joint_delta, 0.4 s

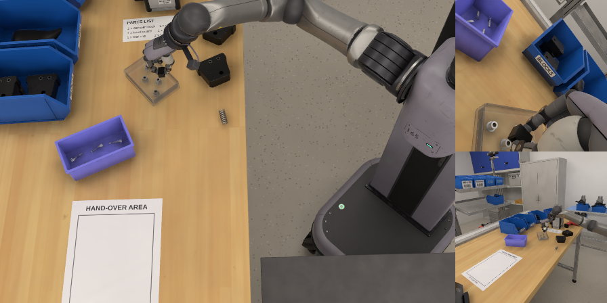R joints 150 104 57 95 56 87 -146, 391 -566 80, 0 0 -100, 68 -73 0, 3, tips 13 28 104, 14 49 105, 6 38 53, -9 36 47. Torso joints 755. Camera 823 156 1278, -29 -34 -90, -70 72 -5

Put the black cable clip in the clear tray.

R470543454519470431529497t501512497i502489496r500499500
